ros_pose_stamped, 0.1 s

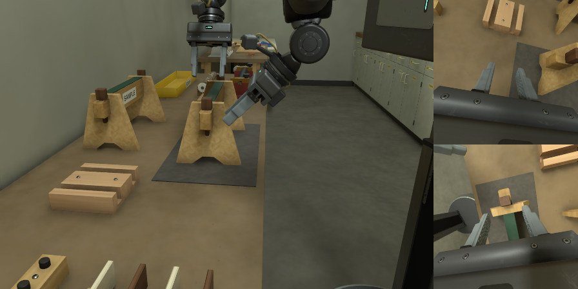R 569 -98 247, 9 35 -93, 98 -22 1, 59. L 538 96 188, 69 -17 -71, -23 -97 0, 40. Camera 642 810 395, -10 -93 -35, -99 10 0
right_pose: {position: {x: 0.5692, y: -0.0983, z: 0.2473}, orientation: {x: -0.767, y: -0.615, z: -0.147, w: 0.110}}
right_gripper: {position: 0.0595}
left_pose: {position: {x: 0.5384, y: 0.0956, z: 0.1883}, orientation: {x: 0.918, y: -0.108, z: 0.379, w: 0.046}}
left_gripper: {position: 0.0396}

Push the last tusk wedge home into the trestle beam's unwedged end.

right_pose: {position: {x: 0.5626, y: -0.1273, z: 0.2801}, orientation: {x: -0.767, y: -0.615, z: -0.147, w: 0.110}}
right_gripper: {position: 0.0695}
left_pose: {position: {x: 0.5383, y: 0.0951, z: 0.1881}, orientation: {x: 0.918, y: -0.108, z: 0.379, w: 0.045}}
